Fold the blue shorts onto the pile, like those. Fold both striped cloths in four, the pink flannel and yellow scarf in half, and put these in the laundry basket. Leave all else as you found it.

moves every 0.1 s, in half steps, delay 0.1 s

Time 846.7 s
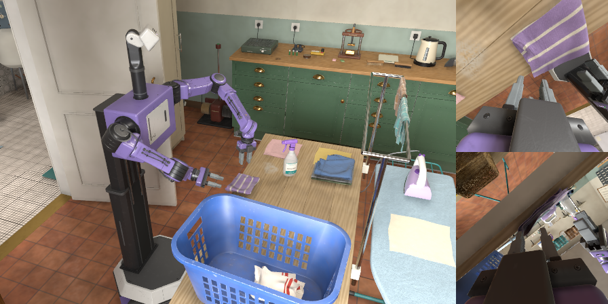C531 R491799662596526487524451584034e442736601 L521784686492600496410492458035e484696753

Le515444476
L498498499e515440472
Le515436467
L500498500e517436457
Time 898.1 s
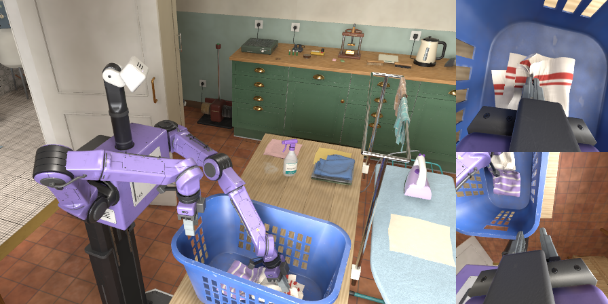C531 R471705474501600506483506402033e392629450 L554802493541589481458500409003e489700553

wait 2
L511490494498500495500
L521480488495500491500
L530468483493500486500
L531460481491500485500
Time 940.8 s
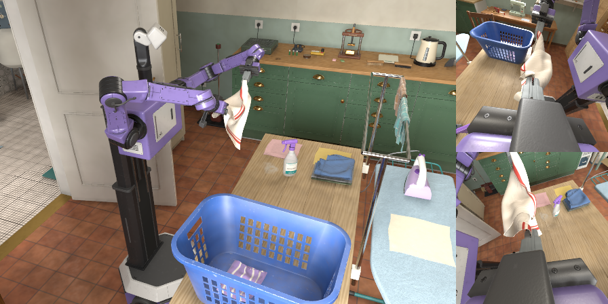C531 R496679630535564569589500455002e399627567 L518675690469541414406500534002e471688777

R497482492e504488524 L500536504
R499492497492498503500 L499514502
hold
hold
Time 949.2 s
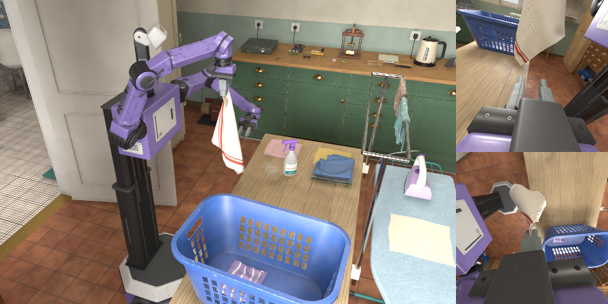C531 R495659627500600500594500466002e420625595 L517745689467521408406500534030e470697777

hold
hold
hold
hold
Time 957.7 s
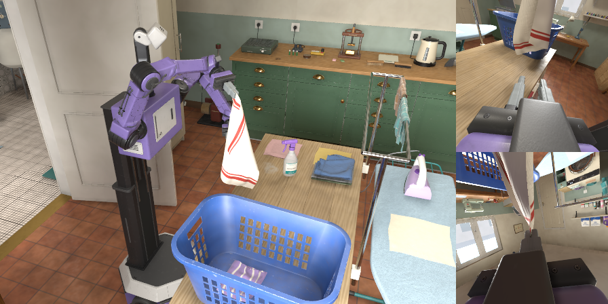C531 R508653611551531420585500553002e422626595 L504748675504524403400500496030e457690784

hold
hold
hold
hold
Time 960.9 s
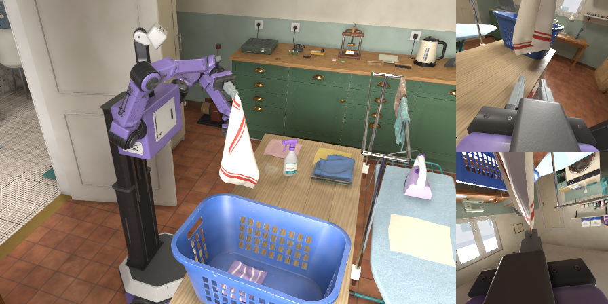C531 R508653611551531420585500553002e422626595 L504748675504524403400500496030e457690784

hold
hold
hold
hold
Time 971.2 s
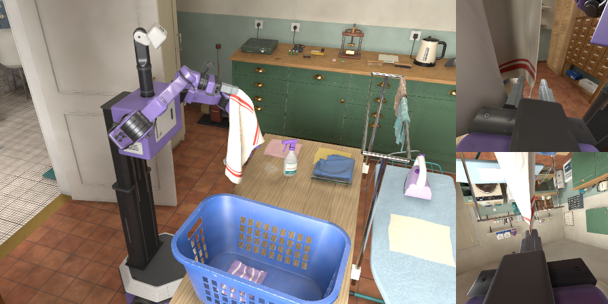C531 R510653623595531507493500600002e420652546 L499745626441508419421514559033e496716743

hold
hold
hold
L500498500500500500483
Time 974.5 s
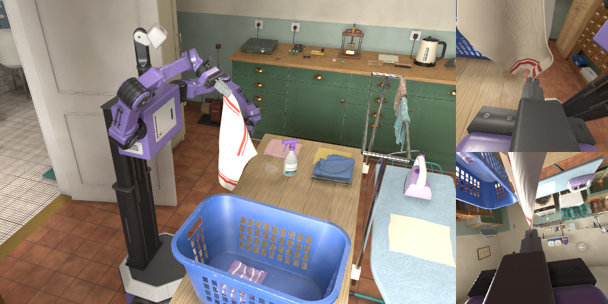C531 R501652611569553451558500581002e415630569 L506733646455542421413500550002e490696761

R484506486513532510500e497482536 L509480533518494490500
R484508486513532510500e497484536 L509480533519494491500
R484510486513534510500e496484538 L508478535519496491500
R484514486513534510500 L508478535519494491500
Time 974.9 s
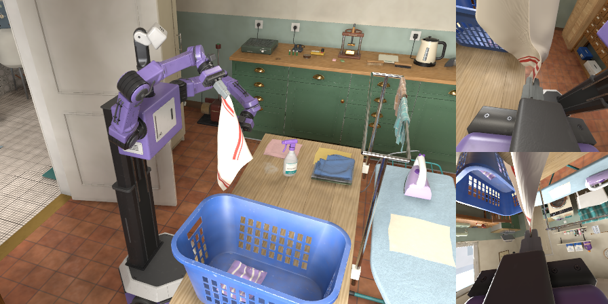C531 R499653609556561444572498570002e415627574 L507730651460552424411500546002e487693764

R484516486513534510500 L508478535518494490500
R484520488513532510500 L508480535518494490500
R484520488515532511500 L507480536518496490500
R484522488515534511500 L507480536519496491500
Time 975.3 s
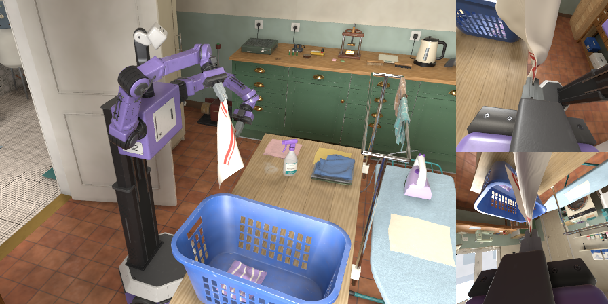C531 R495657606537570439586498550002e414625582 L509725659467564430410500543002e483689768

R484522488516534509500 L508480535519494491500
R483526490516532509500 L507482532519494491500
R483528490519530507500e510504498 L506482534521494492500
R484532488520528505500e513508482 L508482535524496491500
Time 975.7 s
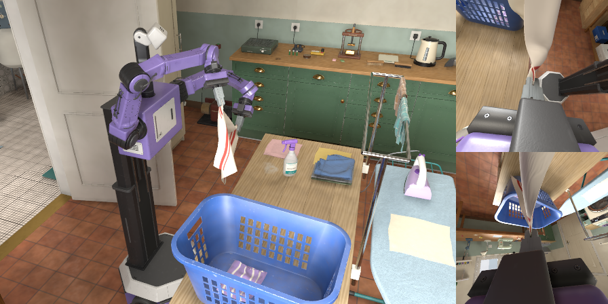C531 R492662605520578441595499531002e414624586 L510722666473574438408500540002e480687770

R484538488522528504500e511510476 L508482535524496491500
R484544488522528504500e505506480 L507484532524496491500
R484546491522528504500 L506484534522496490500
R485548493522528504500 L506486534522496490500
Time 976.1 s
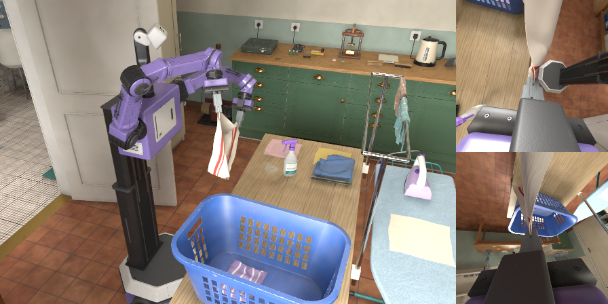C531 R489670602508587451599498513002e416625582 L512718672480584449407500537002e480685771

R485552495521526503500 L505486531521496492500
R485554493521526503500 L504488528523496493500
R486556491522526501500 L504488524524496491500
R488556492523524502500 L503490521524496491500
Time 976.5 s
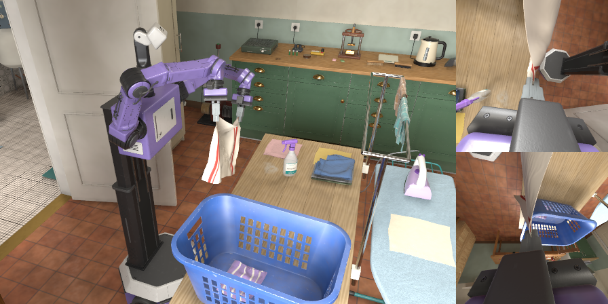C531 R487680601499593462600499496002e416627577 L513716678486591462406500535002e480682770

R487560494525522498500e500520452 L502490519524498491500
R488562497524520496500 L500492520526500492500
R490566498525518494500 L501492518527500490500e516488483
R491570496524518496500 L500492515527500490500
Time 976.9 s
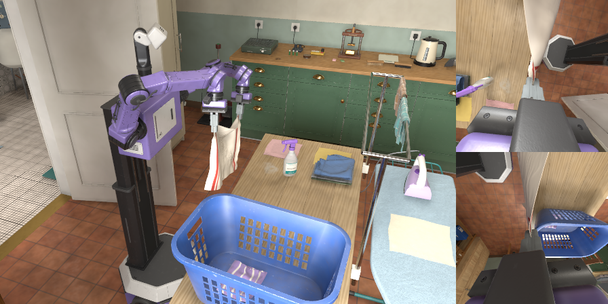C531 R485692601497597477598499482002e415630568 L513714681492597477406500534002e482679768

R491574496524518496500 L500494515526500492500
R491578496524518496500 L500494513526500492500
R491580496525518494500e495538445 L500494513524500491500
R492576498522518495500e496540447 L499494511524500491500
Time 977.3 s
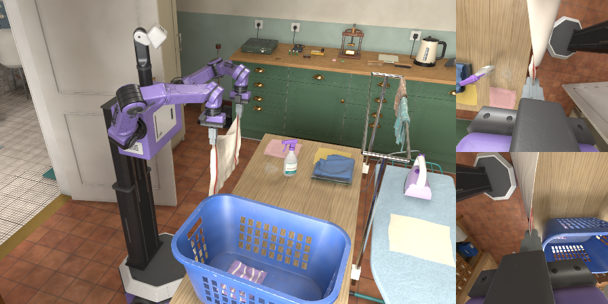C531 R483706600498600493596500471002e415636559 L513713684497600493406500534002e485676764

R494552499515512496500e496528465 L497496507516500494500
hold
L499500502
L501500503500498500500
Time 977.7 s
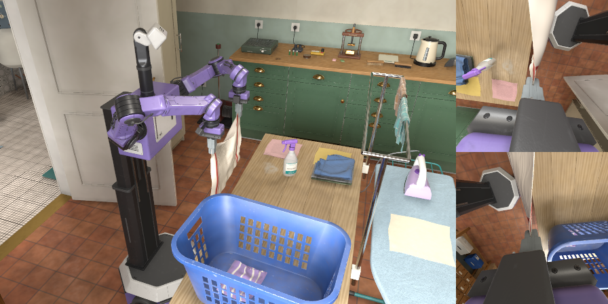C531 R482713599500600500594500466002e414640554 L513713685500600500406500534002e486674763

hold
hold
hold
hold
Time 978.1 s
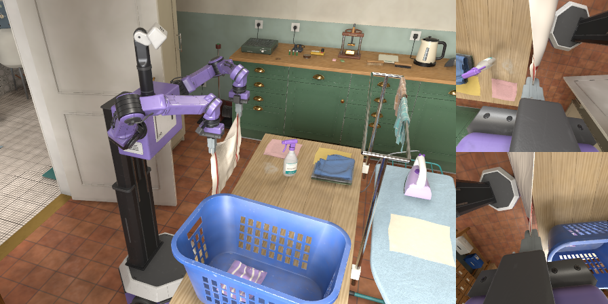C531 R482713600500600500594500466002e414639554 L513713685500600500406500534002e486674763

R500500500 L498500499
hold
L498500499
hold
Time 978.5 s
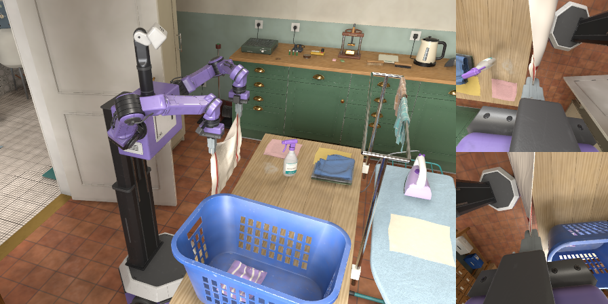C531 R482713600500600500594500466002e414639554 L513713685500600500406500534002e486674763

hold
hold
hold
hold
hold
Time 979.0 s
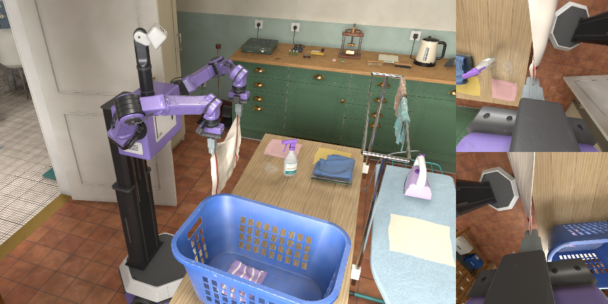C531 R482713600500600500594500466002e414639554 L513713685500600500406500534002e486674763

hold
hold
hold
hold
hold
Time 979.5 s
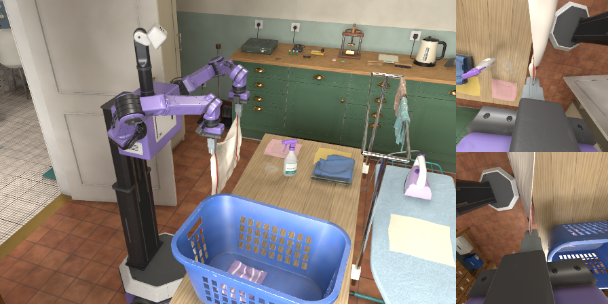C531 R482713600500600500594500466002e414639554 L513713685500600500406500534002e486674763

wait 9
R495520502 L496520505
R491542505497500501500 L493542510503500499500
R489556506 L491558514
R491560505496500500500 L494560513504500500500
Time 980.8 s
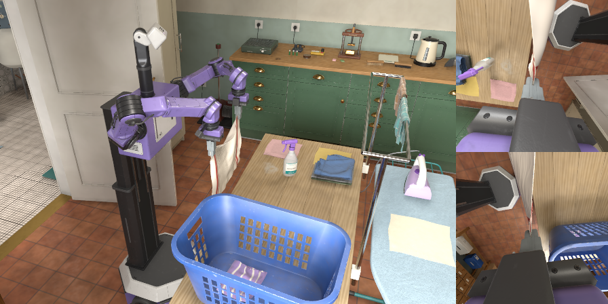C531 R481719600499600499594500466002e416640554 L512719686501600501406500534002e485677764

R494562504496502500500 L495562511
R495566502e527516499 L497566505503500499500
R498570499e530522496 L499570502
R501574498500500500500e533526495 L500574500
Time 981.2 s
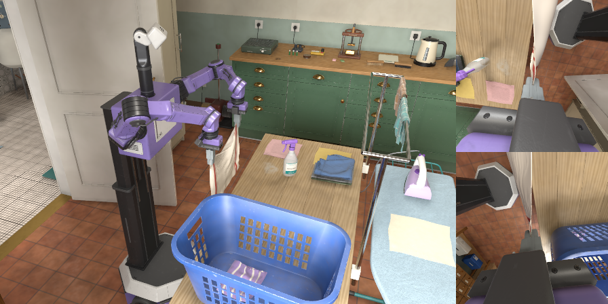C531 R480731601499600497594500466002e421643554 L511731688501600503406500534002e485681766

R503576499e536526499 L501576498
R505578498501500503500 L505578498502500501500
R511580494503500508500 L513580495504500506500
R522580490504500511500 L524580491504500511500e528526473
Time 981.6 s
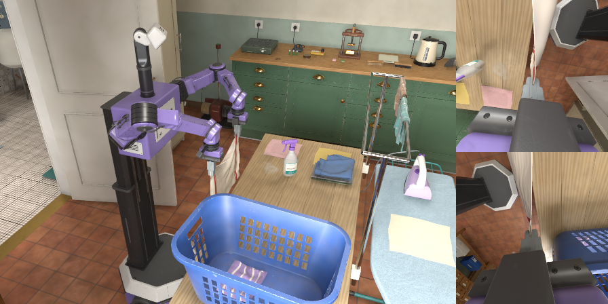C531 R481746601497600497594502466002e429648555 L512746687499600504406498534002e487685764

R535574485505500513500 L534574487505498513500e535526463
R545566483506500516500e555562505 L542566484506498516500e538520456
R552556482507500519500 L550556481507500519500
R555548481509500519500 L558546480506500520500
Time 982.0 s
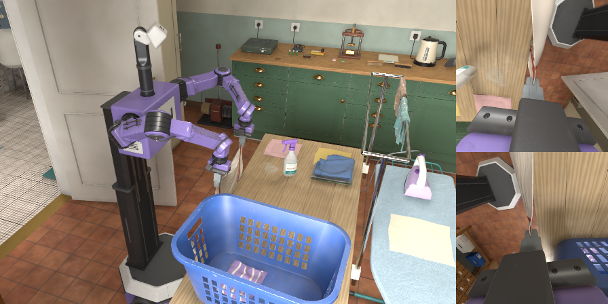C531 R489759598486599501593513466002e439659556 L520759685489599508407487533002e494689756

R559534477509500519500 L561534477506500520500
R562526476509502519500 L562526476506500520500
R563518478506500516500 L562516476506500516500
R560510479502500510500 L561510477
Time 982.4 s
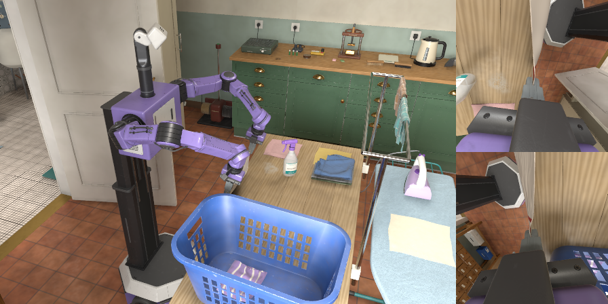C531 R500765593473596506591527467002e448671560 L531765680475596512410473533002e501690742

R558506480502500505500 L558506480503500503500
R556502479 L557502482501500503500
R556502479501500503500 L556500479501500503500
R554502479 L553502480501500503500e511518443
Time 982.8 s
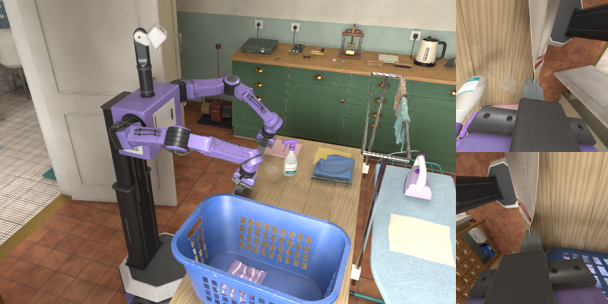C531 R511765590470595507590530468002e454678566 L542765676473595513410470532002e505692731

R537502486 L537502486e506518463
hold
hold
hold
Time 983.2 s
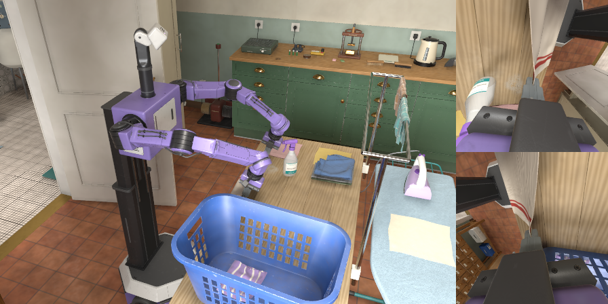C531 R516766588470595507590531468002e456682570 L547766675472595514411469532002e506694726

hold
hold
hold
R503500499 L502500501
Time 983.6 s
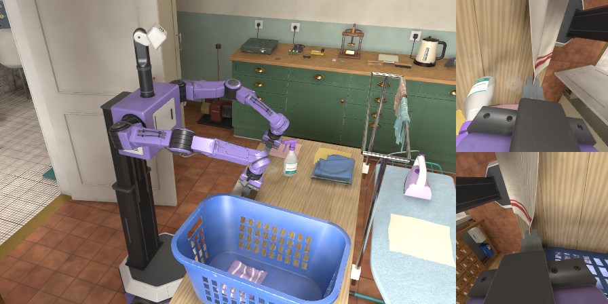C531 R516766588470595507590530468002e456681570 L547766675472595513410469532002e506694726

L502500501
hold
hold
hold
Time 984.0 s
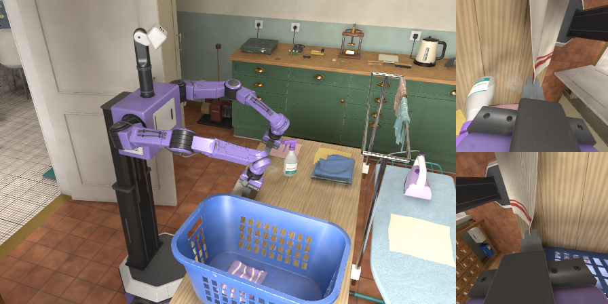C531 R516766588470595507590530468002e456682570 L547766675472595514410469532002e506694726

hold
hold
hold
hold
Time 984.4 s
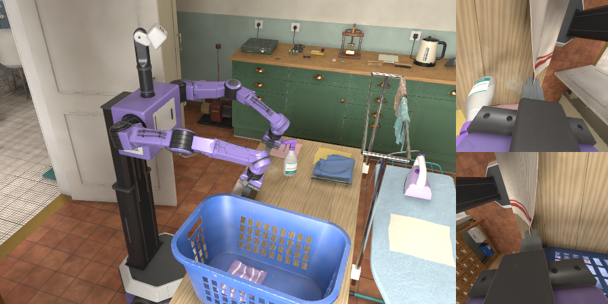C531 R516766588470595507590530468002e456682570 L547766675472595514410469532002e506694726

hold
hold
R509502495 L510502498
R517506492 L518504495499500497500
R523508489499500497500 L523508493
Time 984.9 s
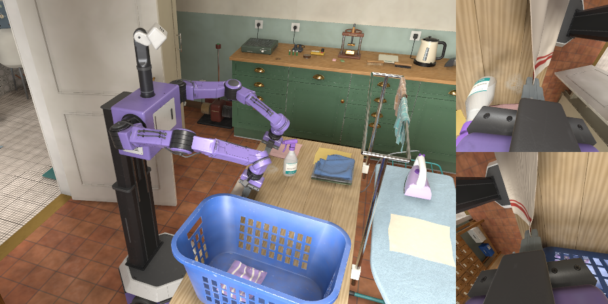C531 R517766587470595507590530468002e457683571 L548766675472595513410469532002e506694724

R525508489 L525508494499500497500
R526506488498500495500 L527508495499500497500
R522506490 L525506494500500496500
R514504493
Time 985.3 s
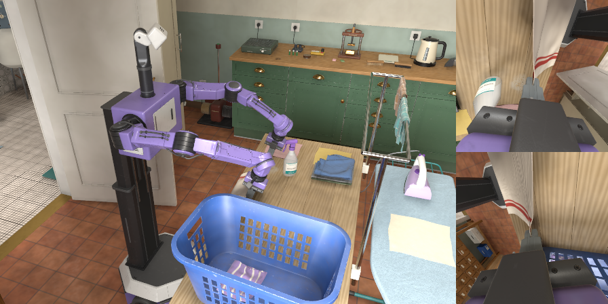C531 R521767585472596506590529468002e458686573 L553767673474596513410471533002e506695721

hold
R501500498
hold
L500500500
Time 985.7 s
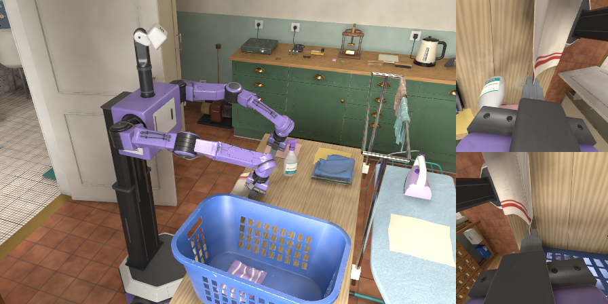C531 R523768584473596506590528468002e459688575 L555768673475596513410472532002e506696719

hold
L500500500
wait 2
R497498501
L499498502
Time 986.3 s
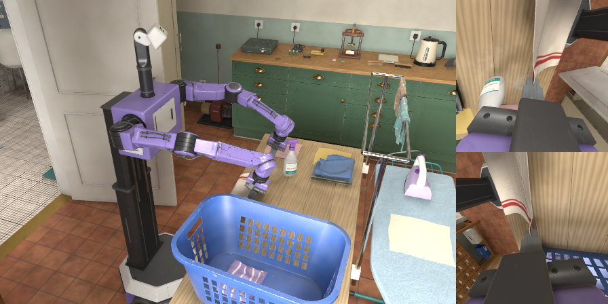C531 R523768584473596506590528468002e459688575 L555768673475596513410472532002e506696719

R497498501
hold
hold
hold
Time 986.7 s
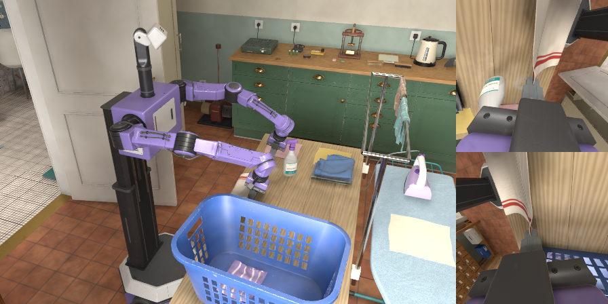C531 R523768585473596506590528468002e459687574 L555768673475596513410472532002e506696719

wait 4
R511498496497500492500 L511498496497500492500
R521498492494500484500 L521496492494500484500
R529496489492500479500e491482485 L529494489492500479500
R527496490492500479500e492484483 L527494490492500479500
R519496493494500484500 L519496493494500484500
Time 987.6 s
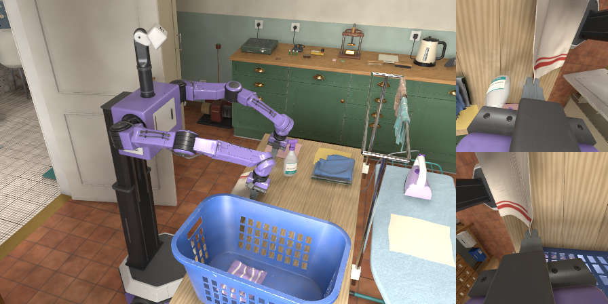C531 R527767583482598502593518467002e458685572 L558767672485598509407482533002e506694722

hold
R503498499
hold
hold
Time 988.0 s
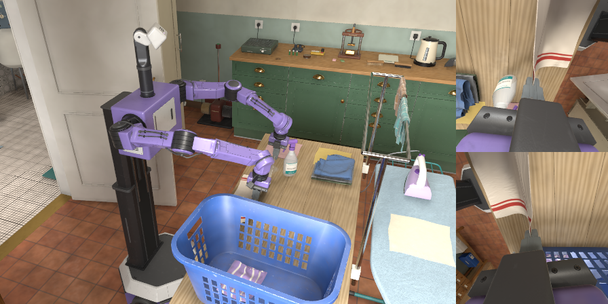C531 R528767583487599501593512467002e457684572 L560767671490599507407488534002e506694723

hold
hold
hold
hold
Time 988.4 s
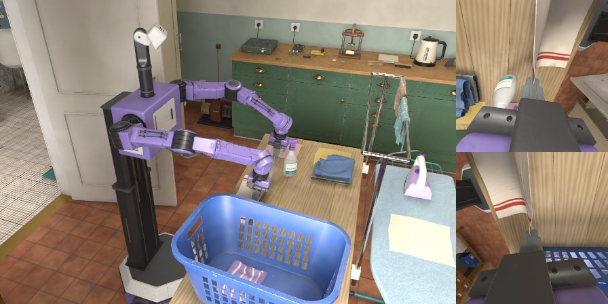C531 R528767583487599501593512467002e457684572 L560767671490599507407488534002e506694723

hold
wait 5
Re500500500 Le502476492
Le500454487
Le501446478
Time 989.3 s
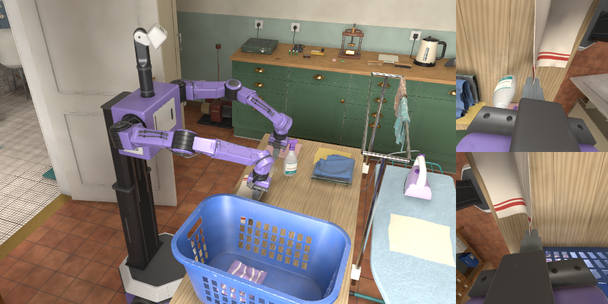C531 R528767583487599501593512467002e457684572 L560767671490599508407488534002e506690722

L500500500e498448475
Le496448470
L500500500e495452467
Le494456464
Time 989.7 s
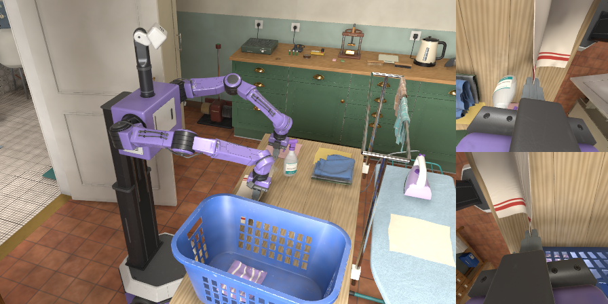C531 R528767583487599501593512467002e457684572 L560767671490599507407488534002e506683718

Le492458461
Le489460457
Le488464455
Le487470452
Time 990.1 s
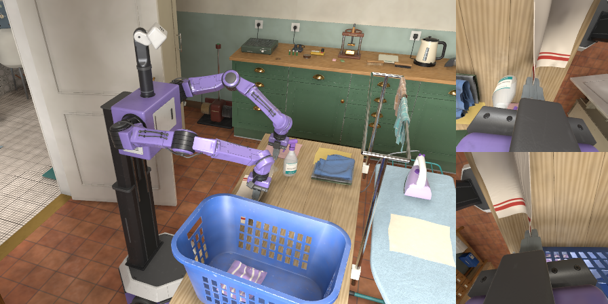C531 R528767583487599501593512467002e457684572 L560767671490599507407488534002e504674709

Le486474449
Le484478449
Le484482449
Le483486446
